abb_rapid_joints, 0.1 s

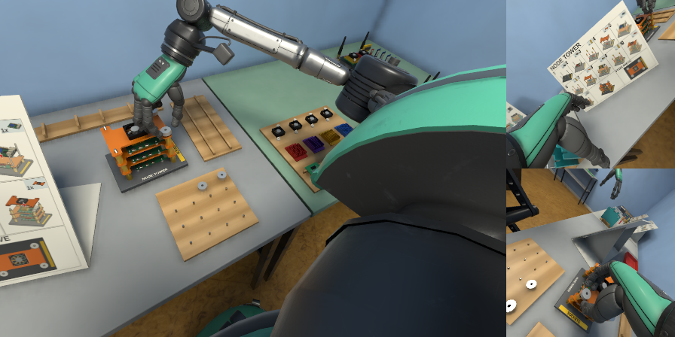R joints 62 59 -49 94 105 -80 -60, 492 -229 126, 0 2 -100, 6 100 2, 27, tips 15 26 124, 24 68 125, 7 68 125, -10 41 61, -21 39 57. L joints 59 116 -50 127 115 -48 -17, 383 371 213, 0 0 -100, -88 48 0, 96, tips 15 12 123, 21 -106 124, 4 -106 125, -13 -107 122, -28 -104 102. Torso joints 237. Base. Head -46 46. Camera 112 -58 483, 38 -50 -78, -71 -70 9
T_ROB_R: MoveAbsJ [61.7,58.7,-48.9,93.8,105.2,-80.0,-59.6], vmax, fine, tool0;
T_ROB_R: g_MoveTo 26.5;
T_ROB_R: Set_thumb [15.0,26.1,124.1];
T_ROB_R: Set_index [23.8,67.6,125.2];
T_ROB_R: Set_middle [6.6,67.6,124.8];
T_ROB_R: Set_ring [-9.8,40.8,61.2];
T_ROB_R: Set_little [-21.1,38.6,56.5];
T_ROB_L: MoveAbsJ [59.0,115.9,-50.3,126.5,115.5,-48.1,-17.4], vmax, fine, tool0;
T_ROB_L: g_MoveTo 96.0;
T_ROB_L: Set_thumb [15.1,12.0,123.1];
T_ROB_L: Set_index [21.1,-105.7,124.2];
T_ROB_L: Set_middle [4.0,-106.2,125.3];
T_ROB_L: Set_ring [-12.5,-106.9,121.5];
T_ROB_L: Set_little [-28.1,-104.4,102.2];
Set_torso [237.4];
Set_base [0.0,0.0,0.0];
Set_head [-45.8,46.1];

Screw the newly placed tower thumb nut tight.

T_ROB_R: MoveAbsJ [67.6,48.8,-51.8,81.0,106.9,-98.0,-82.9], vmax, fine, tool0;
T_ROB_R: g_MoveTo 26.7;
T_ROB_R: Set_thumb [15.3,25.7,124.1];
T_ROB_R: Set_index [23.8,67.8,125.2];
T_ROB_R: Set_middle [6.7,67.8,124.8];
T_ROB_R: Set_ring [-9.8,41.5,64.7];
T_ROB_R: Set_little [-21.0,38.6,57.7];
T_ROB_L: MoveAbsJ [59.0,115.9,-50.4,126.5,115.5,-48.1,-17.5], vmax, fine, tool0;
